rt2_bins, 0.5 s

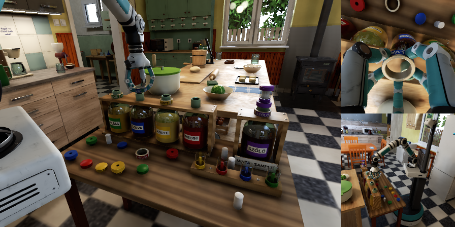R 588 263 278, 0 -1 -100, 35 93 0, 49, tips 0 -33 145, 32 -11 145, 19 27 146, -18 25 146, -30 -9 145. Base. Camera 117 -390 491, 65 65 -40, 69 -72 -3

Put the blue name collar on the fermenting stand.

0 152 166 157 128 128 130 200 128 128 128 128 128 128 128 128 128 128 128 128 128 128 128 128 128 128
